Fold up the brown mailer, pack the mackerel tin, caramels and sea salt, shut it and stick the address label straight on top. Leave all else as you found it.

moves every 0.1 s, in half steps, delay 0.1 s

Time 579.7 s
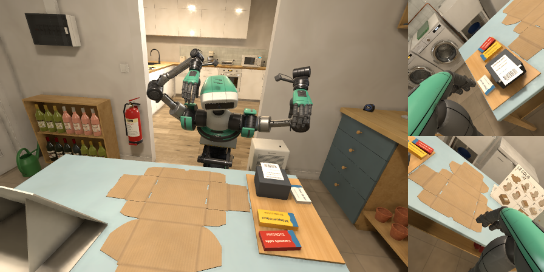C525 R489555491500600500479500402096t515488623i521606624m504606625r487607622l472604602e429557536 L603566452500600500521500598096t515512623i521394624m504394625r487393622l472396602e644588505

hold
R499494502 L499494502
R501484504e500484506 L501484504e502486507
R502472507498500499500e501472511 L502470507498500499500e503472509
R502462509e499462510 L502460509e503462511
R500456506498500501500e500458506 L500456506e500458506
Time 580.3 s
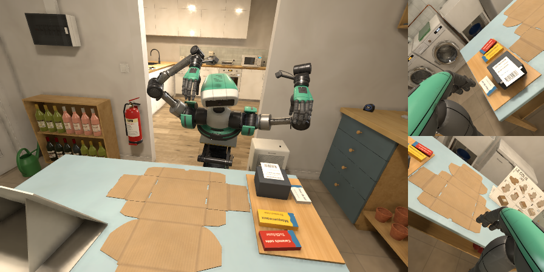C525 R490549492500600500479500402096t515488623i521606624m504606625r487607622l472604602e429552538 L604560453500600499521501598096t515512623i521394624m504394625r487393622l472396602e644582506

R501448502e505452506 L499448502499500502500e496450505
R501446502e508454502 L500446500e493450502
R499452502e506458502 L500452500e494454505
R500458500e503460505 L500456500498500499500e498456508
R500462500e500460506 L499462502e501458511
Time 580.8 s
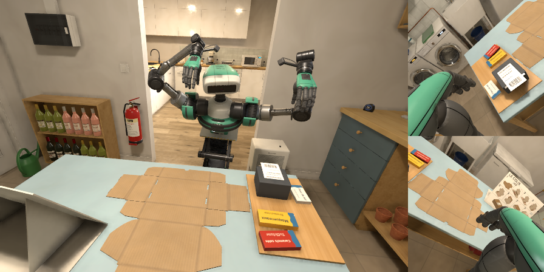C525 R490536493499600499479499402096t515488623i521606624m504606625r487607622l472604602e431539539 L604546453499600499521501598096t515512623i521394624m504394625r487393622l472396602e643569508

R500458500e502458507 L500458500e499454510
R500458500e502458509 L500458500e499454510
R500460500e502460509 L500460500e497456510
R498462499e502460509 L500462500e499458510
R499460498e502460509 L500460500e498456508
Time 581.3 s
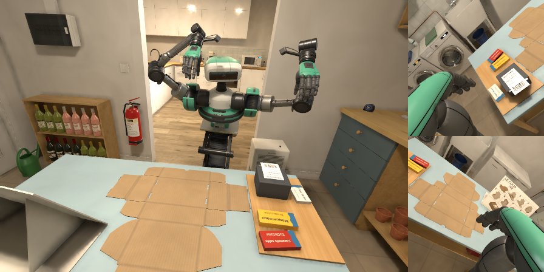C525 R490525493499600499479499402096t515488623i521606624m504606625r487607622l472604602e431528541 L604535453499600498521502598096t515512623i521394624m504394625r487393622l472396602e642557510

R501458498e504460507 L500460500e496456507
R500462500e502462507 L500462500500500500500e496460507
R500462500e502460507 L499462498e496458505
R501458498e503458509 L499458498e496454507
R499460498e504462507 L500462500e496458505
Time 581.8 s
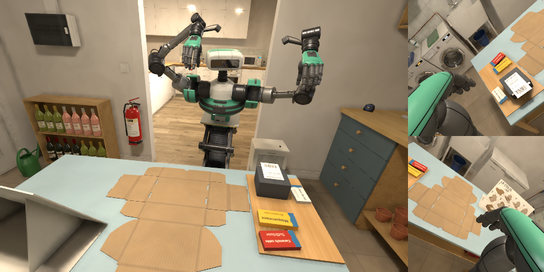C525 R490514492499600499479499402096t515488623i521606624m504606625r487607622l472604602e432517543 L604524453499600499521501598096t515512623i521394624m504394625r487393622l472396602e641545512

R499466498e503466505 L501468498e494464505
R501464498502500501500e503464505 L499464496502500499500e493462502
R501462498e505462506 L499460498e491458502
R499466498e503466505 L500466500e493466502
R499476498501500498500e499472504 L499476498e497474503
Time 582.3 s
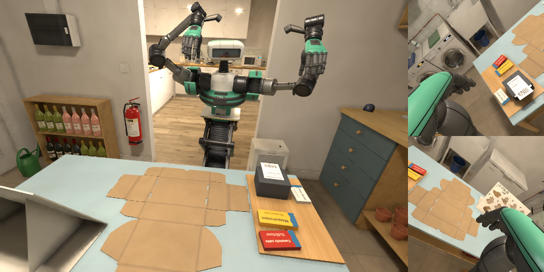C525 R490504492499600500479500402096t515488623i521606624m504606625r487607622l472604602e433507544 L604515452500600500521500598096t515512623i521394624m504394625r487393622l472396602e639535513

R499486498e498484501 L499486496e496486501
R497496497e499496498 Le495498496
L501502498
R501498498
hold
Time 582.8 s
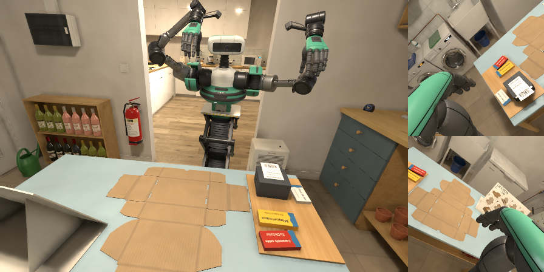C525 R489503491500600500479500402096t515488623i521606624m504606625r487607622l472604602e433506544 L604514451500600500521500598096t515512623i521394624m504394625r487393622l472396602e639534513

L499496504500500500500
hold
R502498501501500498500
R507504496502500494500
R517510492501498488500
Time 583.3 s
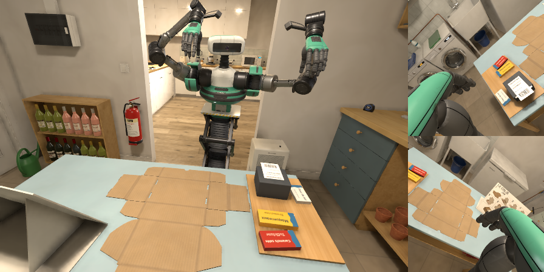C525 R490503491502600501479501402096t515488623i521606624m504606625r487607622l472604602e433506544 L603513452500600500521500598096t515512623i521394624m504394625r487393622l472396602e639534512

R526514489502498480500e494510498
R533516487504498472500e492512500 L500498500
R542520485506498464500e490516499
R550522486509498457500e489522495
R560522486513500450500e489524495
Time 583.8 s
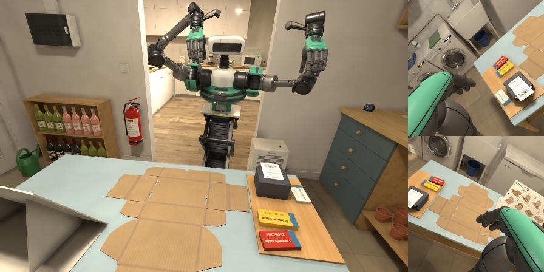C525 R501508487529595506483511402096t515488623i521606624m504606625r487607622l472604602e431510543 L603513452500600500521500598096t515512623i521394624m504394625r487393622l472396602e639534512

R565518490517502442500e487528496
R571512494524504434500e485534495
R575502499530504427500e485538494
R576490506538506421500e485542494
R572476511545506417500e484540497
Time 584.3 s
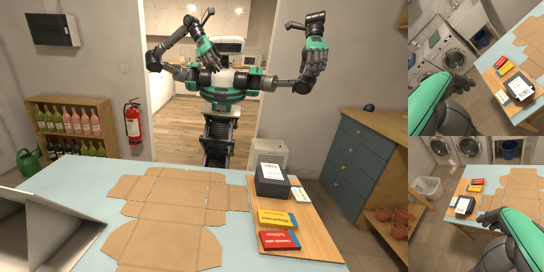C525 R523509487579557523496542409096t515488623i521606624m504606625r487607622l472604602e428519541 L603513452500600500521500598096t515512623i521394624m504394625r487393622l472396602e639534512

R566462511553506411500e484546497
R553448511563508408500e487548496
R536438506571508406500e486554498
R518430495580508407500e488554499
R496436478590508406500e489552501
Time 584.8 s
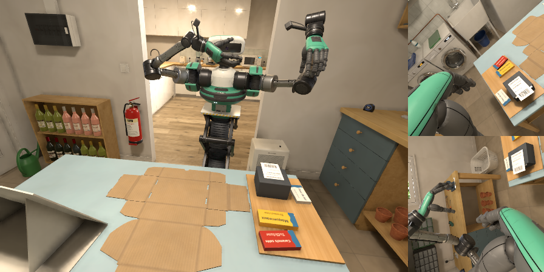C525 R536491488591465522542573446096t515488623i521606624m504606625r487607622l472604602e425531540 L603513452500600500521500598096t515512623i521394624m504394625r487393622l472396602e639534512

R475450459598508408500e489558503
R457472439604508410500e493558502
R445504423609510413500e494558505
R438542413613512421500
R438580413616512426500
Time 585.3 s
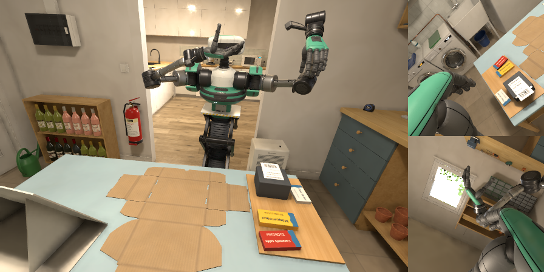C525 R523486468536422449591541501096t515488623i521606624m504606625r487607622l472604602e422545541 L603513452500600500521500598096t515512623i521394624m504394625r487393622l472396602e639534512

R444616421618514431500e496554513
R452648438618516439500e498552514
R459670461616518447500e497548516
R465680484609520455500e497542518
R467678507604524466500e497532518
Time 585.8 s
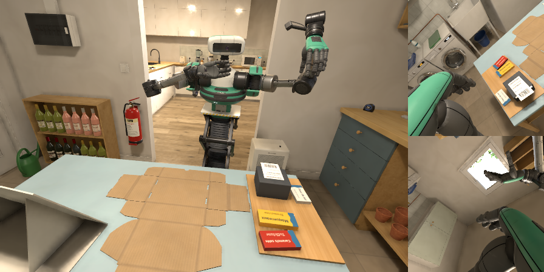C525 R509529452498503400598483497096t515488623i521606624m504606625r487607622l472604602e421558546 L603513452500600500521500598096t515512623i521394624m504394625r487393622l472396602e639534512

R464670523597526474500e495526517
R458654536588528484500e495520515
R451636540578528492500e495516515
R446616542569528499500e496510513
R442600541562528504500e497506510
